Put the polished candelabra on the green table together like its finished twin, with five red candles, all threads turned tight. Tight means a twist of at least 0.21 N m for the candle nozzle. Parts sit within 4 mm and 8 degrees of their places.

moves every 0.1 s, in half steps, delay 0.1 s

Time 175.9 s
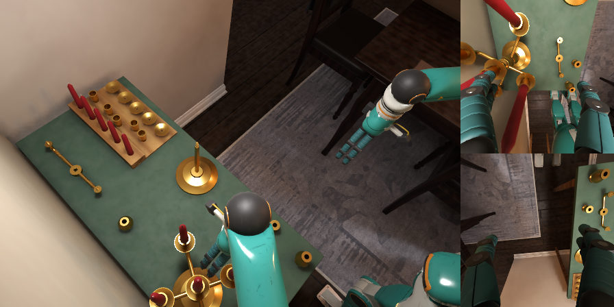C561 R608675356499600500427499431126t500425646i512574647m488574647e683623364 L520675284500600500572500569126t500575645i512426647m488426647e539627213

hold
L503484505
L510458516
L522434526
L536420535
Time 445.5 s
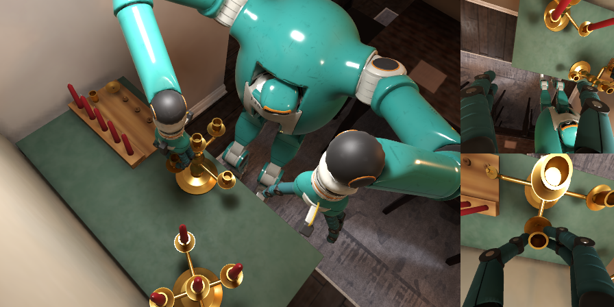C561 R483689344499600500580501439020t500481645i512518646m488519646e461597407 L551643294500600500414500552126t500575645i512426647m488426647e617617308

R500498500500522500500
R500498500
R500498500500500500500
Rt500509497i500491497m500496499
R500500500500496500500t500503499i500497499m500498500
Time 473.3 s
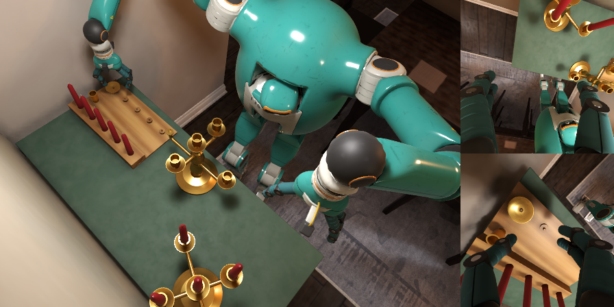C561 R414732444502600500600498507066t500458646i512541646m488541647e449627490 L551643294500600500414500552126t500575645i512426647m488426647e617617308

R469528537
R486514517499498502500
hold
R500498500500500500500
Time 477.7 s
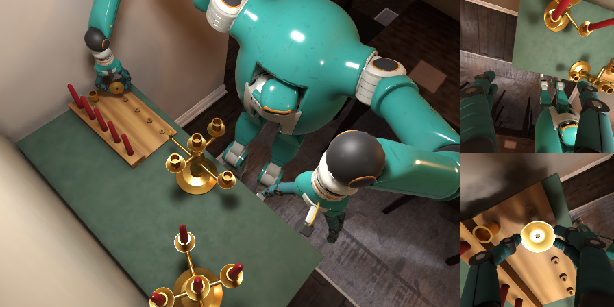C561 R417737440501600504587497550050t500467645i512533647m488533646e445627484 L551643294500600500414500552126t500575645i512426647m488426647e617617308

R529492469500464500500
R529492469500464500500
R529492469500462500500
R527490471501462498500
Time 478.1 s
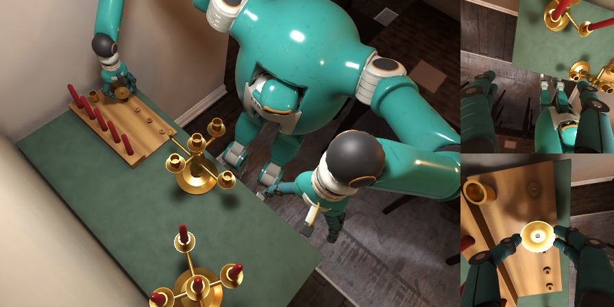C561 R423736433499600504570498572050t500467645i512533647m488533646e444627482 L551643294500600500414500552126t500575645i512426647m488426647e617617308

R526490472501464498500
R524488471498464499500
R524488471498464499500
R523488472500462500500
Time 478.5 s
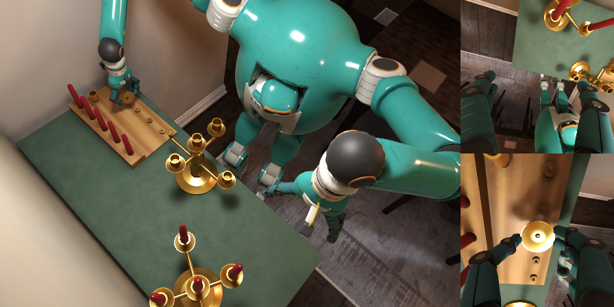C561 R429733427498600504547497588050t500467645i512533647m488533646e444627480 L551643294500600500414500552126t500575645i512426647m488426647e617617308

R523486472500462500500
R525486474498464499500
R523486475498464499500
R522484474500464500500
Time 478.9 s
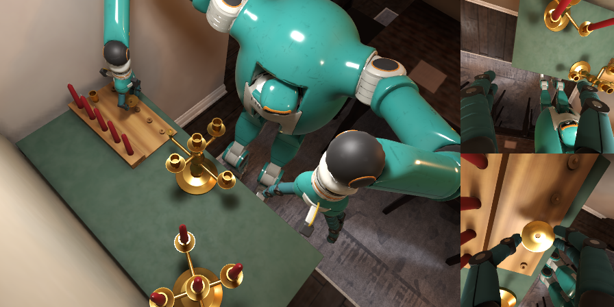C561 R434730421498600503520497598050t500467645i512533647m488533646e443627479 L551643294500600500414500552126t500575645i512426647m488426647e617617308

R521484475500464500500
R522484477500462500500
R522482477500462500500
R522482477500464497500
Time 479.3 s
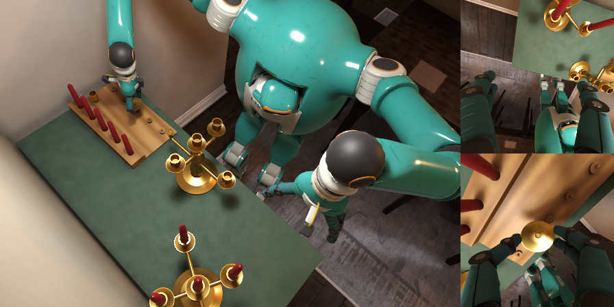C561 R439727415496600502492497600050t500467645i512533647m488533646e442627476 L551643294500600500414500552126t500575645i512426647m488426647e617617308

R522482474500464497500
R522482477500464500500
R522482477500464500500
R522480477500462500500
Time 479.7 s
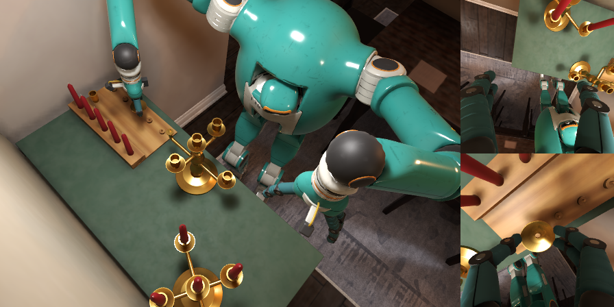C561 R444723410496600501465497594050t500467645i512533647m488533646e441627474 L551643294500600500414500552126t500575645i512426647m488426647e617617308

R522480477498462499500
R522480477498464499500
R524480478501464498500
R525478477501464498500
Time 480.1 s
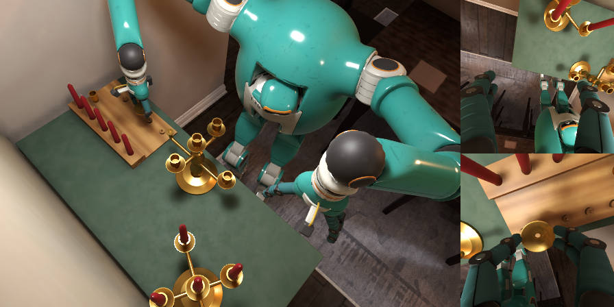C561 R449718405496600500440498580050t500467645i512533647m488533646e440626471 L551643294500600500414500552126t500575645i512426647m488426647e617617308

R525478477500464500500
R526478475500462500500
R528478476500462500500e496488476
R528476476498464499500
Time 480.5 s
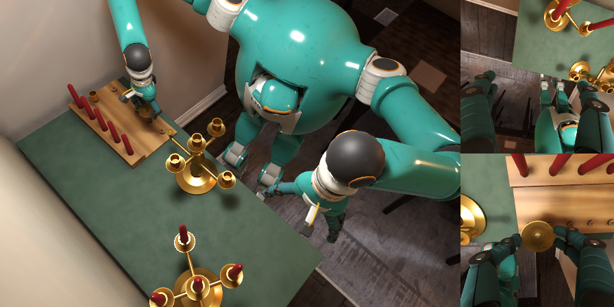C561 R454713400496600500420497560050t500467645i512533647m488533646e439625466 L551643294500600500414500552126t500575645i512426647m488426647e617617308

R531476476498464499500
R533476476500464500500
R535476474500464500500
R536476473500464500500
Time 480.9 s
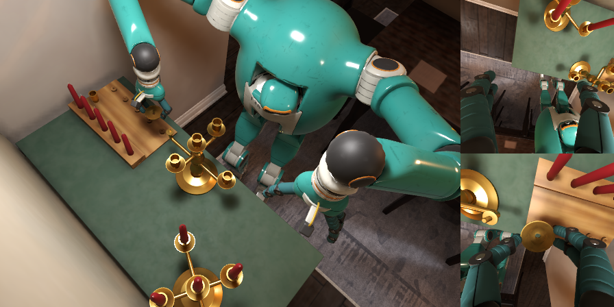C561 R461708394497600498406497535050t500467645i512533647m488533646e438623460 L551643294500600500414500552126t500575645i512426647m488426647e617617308

R537478474498464499500
R534482479497470500500
R526490485497478500500
R513496490
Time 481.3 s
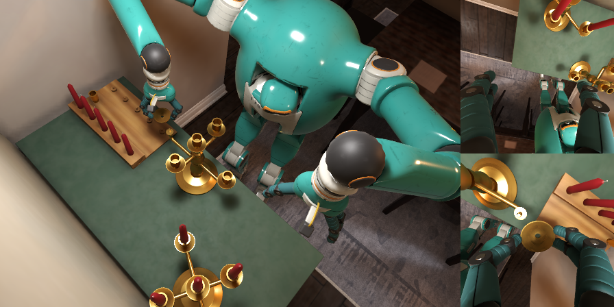C561 R469704389497600496401497512050t500467645i512533647m488533646e437622454 L551643294500600500414500552126t500575645i512426647m488426647e617617308

hold
R500500500500500500500
hold
hold
R501500496
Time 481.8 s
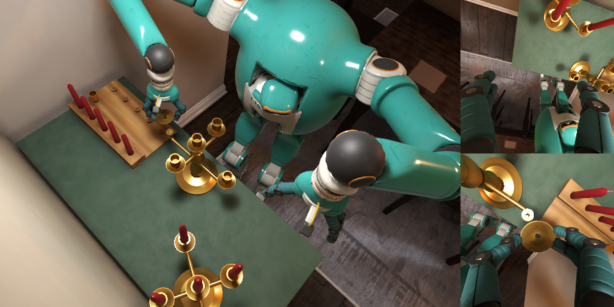C561 R470704388497600496400498509050t500467645i512533647m488533646e437622453 L551643294500600500414500552126t500575645i512426647m488426647e617617308

R504502493
R506502490
R505502488
R503502490499500502500
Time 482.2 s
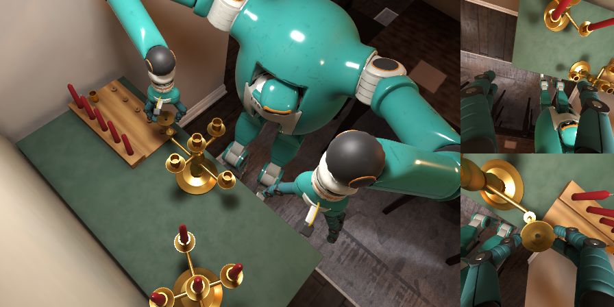C561 R471704386497600496400498509050t500467645i512533647m488533646e437622450 L551643294500600500414500552126t500575645i512426647m488426647e617617308

R505504491
R505502491
R503502490
R505502488e501494483
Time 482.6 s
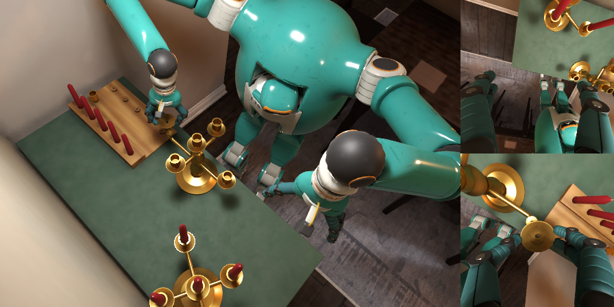C561 R472705384497600495400497509050t500467645i512533647m488533646e437622447 L551643294500600500414500552126t500575645i512426647m488426647e617617308

R506502490
R505502491
R505502491499500502500
R503502490
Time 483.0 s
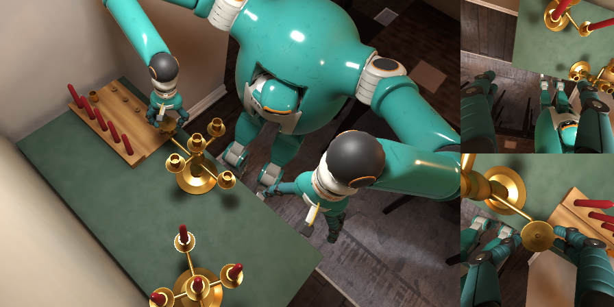C561 R473705382496600495400497509050t500467645i512533647m488533646e437621444 L551643294500600500414500552126t500575645i512426647m488426647e617617308

R503502490
R504506493
R503510497
R500510500
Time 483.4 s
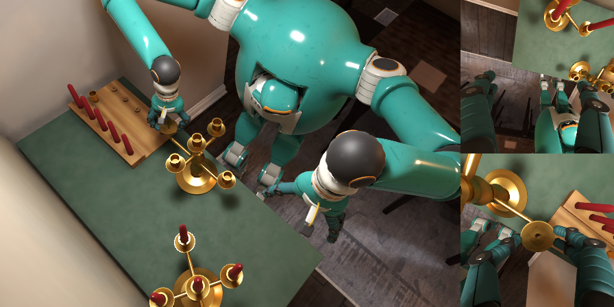C561 R474707380496600495400496509050t500467645i512533647m488533646e437622442 L551643294500600500414500552126t500575645i512426647m488426647e617617308

R499510502
R499512502
R500512500
R500510500
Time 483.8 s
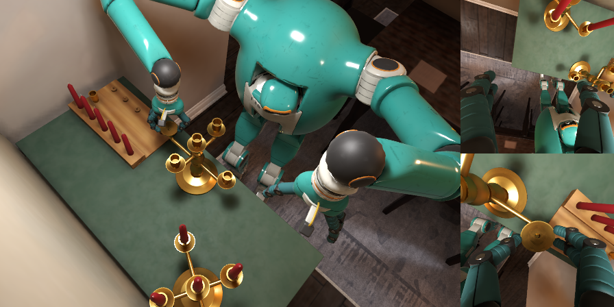C561 R474709381496600495400496509050t500467645i512533647m488533646e437623441 L551643294500600500414500552126t500575645i512426647m488426647e617617308

R500510500
R502512501
R500508500
R500504500
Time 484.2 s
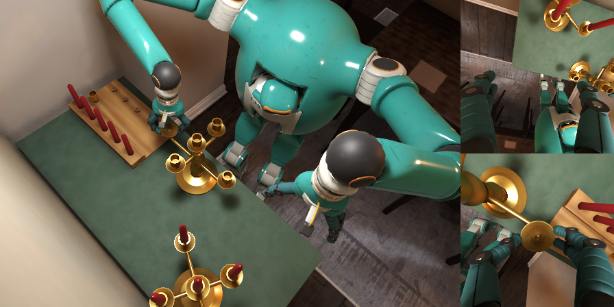C561 R474711381496600495400496509050t500467645i512533647m488533646e436624440 L551643294500600500414500552126t500575645i512426647m488426647e617617308

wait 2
Rt500503500i500497499m500497500
Rt500501500i500499500m500499500
Rt500499500i500501500m500501500
Rt500498500i500502500m500502500
Rt500497500i500503500m500503500
Rt500496500i500504500m500504500
Rt500495500i500504500
hold
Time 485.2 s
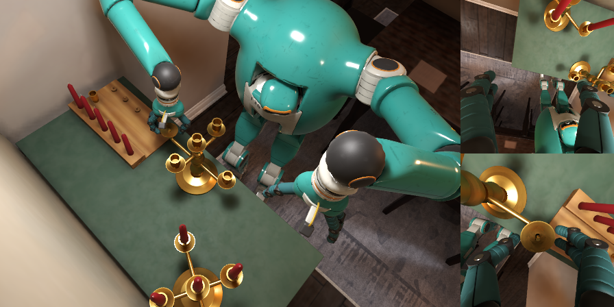C561 R474711381496600495400496509059t500462645i512538647m488537647e436624440 L551643294500600500414500552126t500575645i512426647m488426647e617617308

hold
R500486500m500501500
R500468503
R487462513501508498500
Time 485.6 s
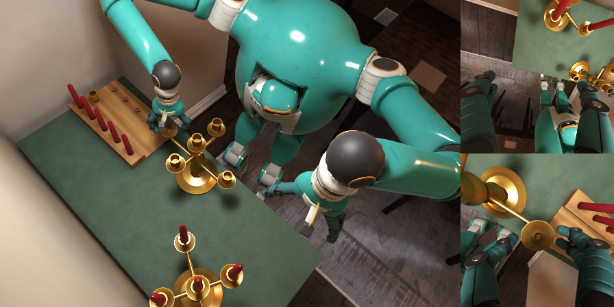C561 R474708381496600495400496509062t500460645i512539647m488538646e437623442 L551643294500600500414500552126t500575645i512426647m488426647e617617308

R467466524504516498500
R447480539504524498500
R431496552503530497500
R424510559503534497500
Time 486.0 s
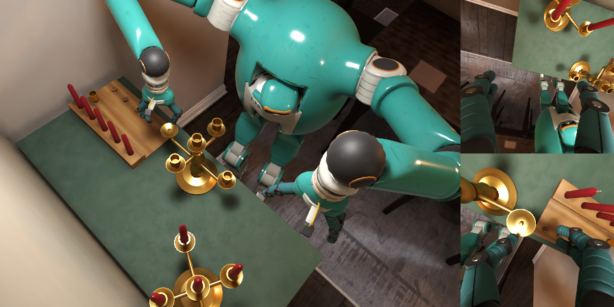C561 R463703389497600498403498526062t500460645i512539647m488538646e437622457 L551643294500600500414500552126t500575645i512426647m488426647e617617308

R423520558501536498500
R424526556501536498500
R425528555501536498500
R425530555503536500500
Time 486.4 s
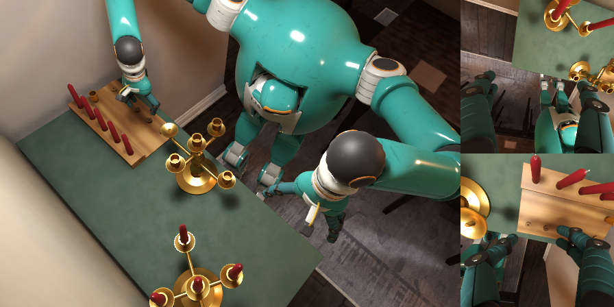C561 R446709402499600499414500551062t500460645i512539647m488539646e441625473 L551643294500600500414500552126t500575645i512426647m488426647e617617308

R425534555502536501500
R424536554500536500500
R422536552500534500500
R422536552500534500500
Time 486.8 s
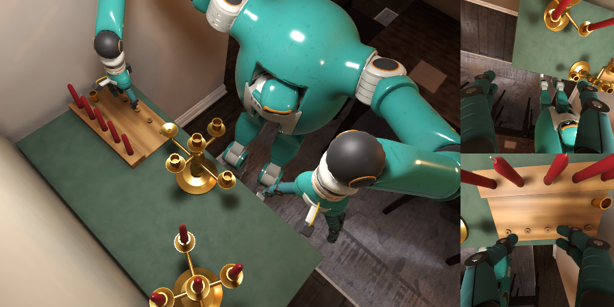C561 R429716414499600500431500572062t500460645i512539647m488539646e444626480 L551643294500600500414500552126t500575645i512426647m488426647e617617308

R422538552500536500500
R421538551500536500500
R419538550500534500500
R418538548502534501500
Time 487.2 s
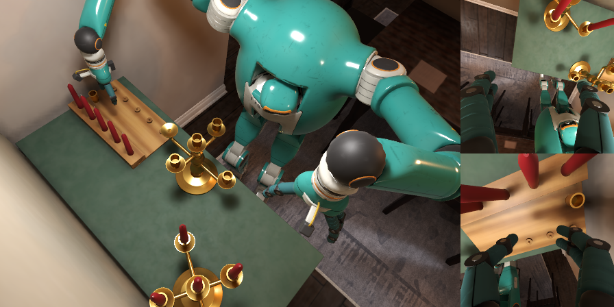C561 R412725425500600500452500588062t500460645i512539647m488539646e443627480 L551643294500600500414500552126t500575645i512426647m488426647e617617308

R417536546502532501500
R431532536500528500500
R450526526499522502500e489506473
R472516515500512503500e491502479
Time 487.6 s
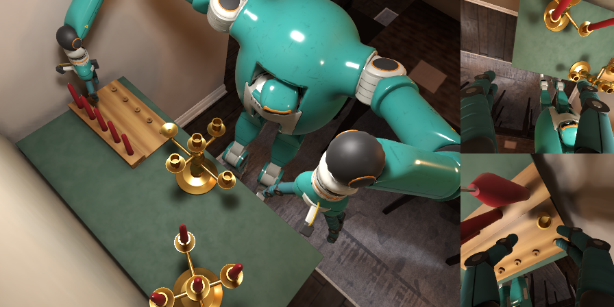C561 R397732433501600500472500596062t500460645i512539647m488539646e440629475 L551643294500600500414500552126t500575645i512426647m488426647e617617308

hold
hold
R500500500
Rt500502500i500498500m500498500
R497512500500502500500t500510500i500495500m500495500
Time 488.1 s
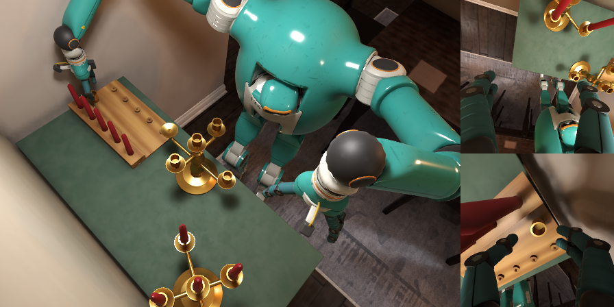C561 R395732434500600500474500596062t500460645i512539647m488539646e440629474 L551643294500600500414500552126t500575645i512426647m488426647e617617308

R496528499t500505500
R496536499t500505500i500495500m500495500
R496536499t500504500i500495500m500495500
R500526500i500495500m500495500
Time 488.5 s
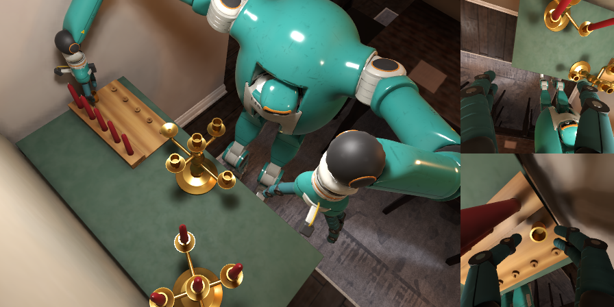C561 R394738433500600500475500597050t500467646i512534647m488533647e438632469 L551643294500600500414500552126t500575645i512426647m488426647e617618308

R502512501t500503500i500497500m500498500
Rt500501500i500499500m500499500
Ri500499500m500499500
Rt500502500i500498500m500498500
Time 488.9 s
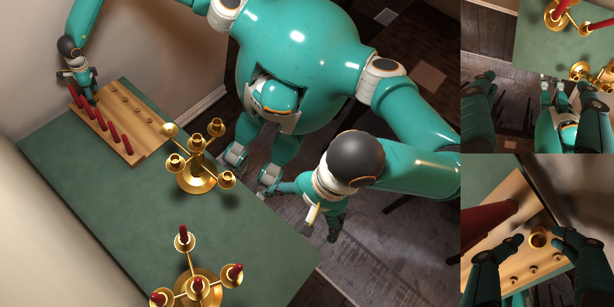C561 R394741433500600500475500597042t500470646i512530647m488530647e438632469 L551643294500600500414500552126t500575645i512426647m488426647e617617308

Rt500505500i500495500m500495500
Rt500505500i500495500m500495500
Rt500505500i500495500m500495500
Rt500505500i500495500m500495500
Rt500505500i500495500m500495500
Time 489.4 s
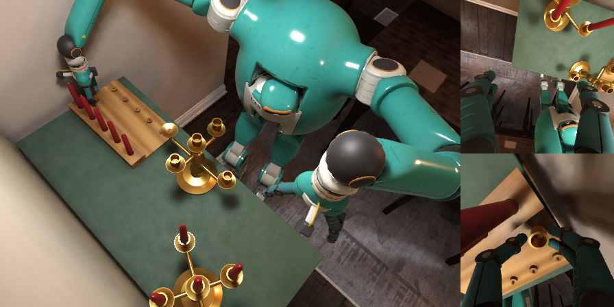C561 R394741433500600500475500597030t500477646i512524647m488524647e438632469 L551643294500600500414500552126t500575645i512426647m488426647e617618308

Rt500505500i500495500m500495500
Rt500505500i500495500m500495500
Rt500501500i500495500m500499500
Rt500504499i500497499m500497499
Rt500509497i500494498m500494498
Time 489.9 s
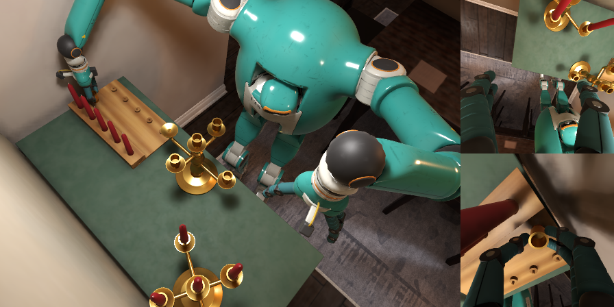C561 R394741433500600500475500597023t500480646i512519647m488520647e438632469 L551643294500600500414500552126t500575645i512426647m488426647e617618308

Rt500512495i500493497m500492497
Rt500510496m500493498
R500488500t500510497i500492498m500492498
R500472500t500510497
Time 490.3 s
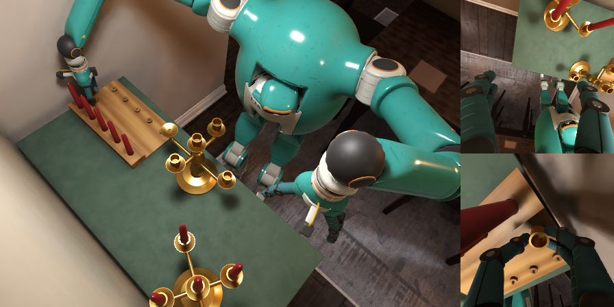C561 R394741433500600500475500597021t500482645i512519647m488520647e438632469 L551643294500600500414500552126t500575645i512426647m488426647e617618308

R500464497i500491497m500491497
R500466500t500511496
R500476500t500512496i500490497m500490497
Rt500513495i500490497m500489497
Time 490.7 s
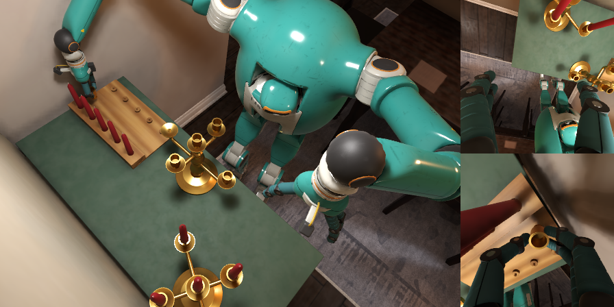C561 R394734433500600500475500597020t500482646i512519647m488519646e440630473 L551643294500600500414500552126t500575645i512426647m488426647e617617308

hold
hold
R501498498500492500500
R501498498500484500500
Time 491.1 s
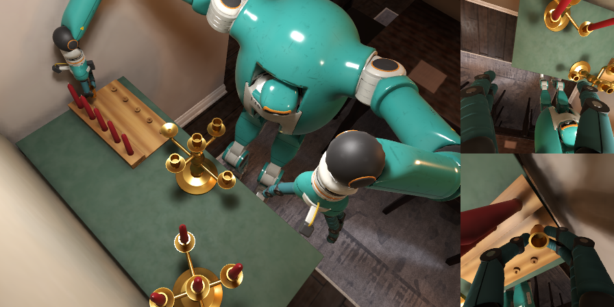C561 R394733433500600500475500597020t500482646i512519647m488519647e440630473 L551643294500600500414500552126t500575645i512426647m488426647e617618308

R505496497500476500500
R508492494500468500500
R513490490500464500500
R519488487498462499500
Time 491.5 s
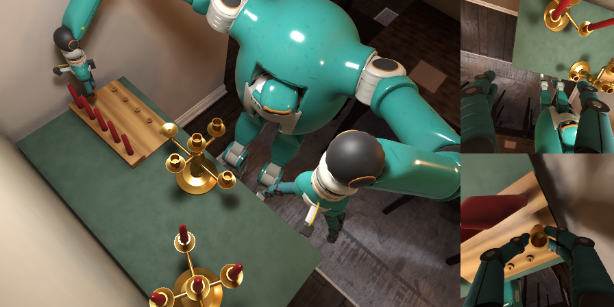C561 R396732432500600500455500589020t500482646i512519647m488519647e440629474 L551643294500600500414500552126t500575645i512426647m488426647e617618308

R524486484498462499500
R528484479500462500500
R532484477500462500500
R533482476500464500500
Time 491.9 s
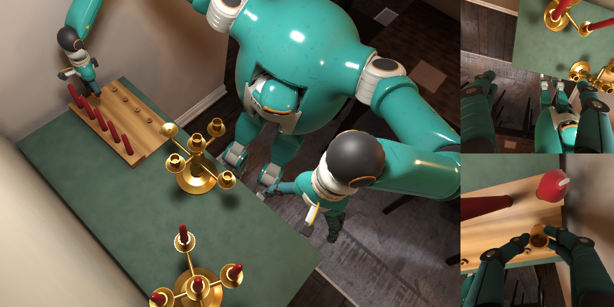C561 R401729428500600500431500572020t500482646i512519647m488519647e441628476 L551643294500600500414500552126t500575645i512426647m488426647e617618308

R537480474500464500500
R540478471498462499500
R543476471500462497500
R544476469501462498500
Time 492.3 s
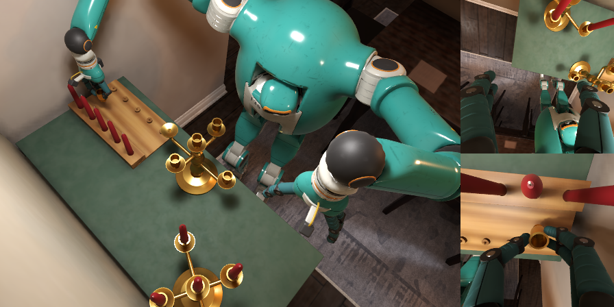C561 R410724422500600499413500550020t500482646i512519647m488519647e443627478 L551643294500600500414500552126t500575645i512426647m488426647e617618308

R545476468500462500500
R548474467500462500500
R550474466498462499500
R548474465498464499500
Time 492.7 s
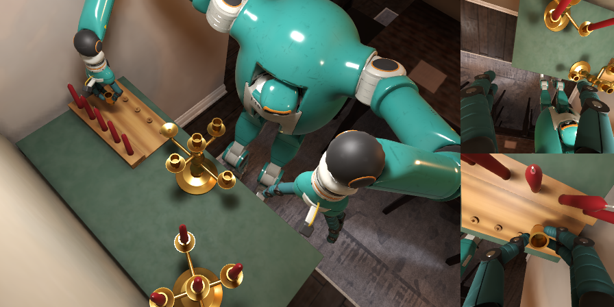C561 R420719415500600500403500523020t500482646i512519647m488519647e443626478 L551643294500600500414500552126t500575645i512426647m488426647e617618308

R548474465500464500500
R550472466500462500500
R550472466501462498500
R547472466501462498500
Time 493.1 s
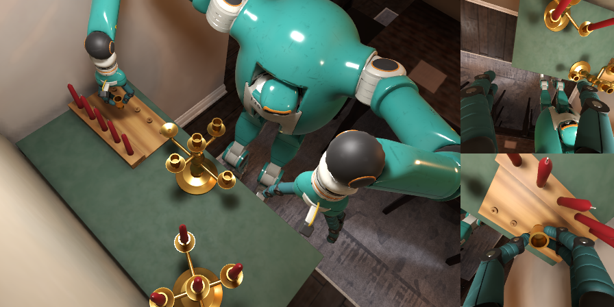C561 R431713408500600499400500495020t500482646i512519647m488519647e442625476 L551643294500600500414500552126t500575645i512426647m488426647e617617308

R547474466498462499500
R548476467498462499500
R548476467500464500500e493490471
R545476468500464500500e493488468
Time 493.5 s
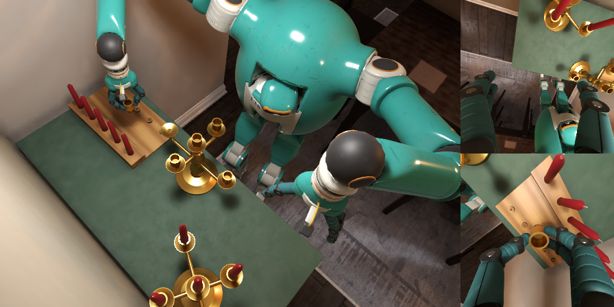C561 R442708400500600499406500466020t500482646i512519647m488519647e440624471 L551643294500600500414500552126t500575645i512426647m488426647e617617308

R543476468500462500500e493490468
R543480471501462498500e493492468
R542482472500462497500
R540484474498462499500
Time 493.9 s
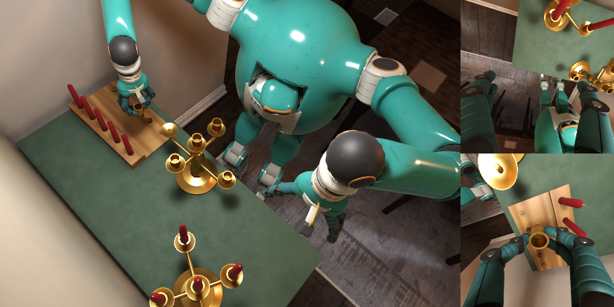C561 R451703394500600500419500441020t500482646i512519647m488519647e439622464 L551644294500600500414500552126t500575645i512426647m488426647e617618308

R537482474500464500500
R536484473500464500500
R535488474500462500500
R531490479500462500500
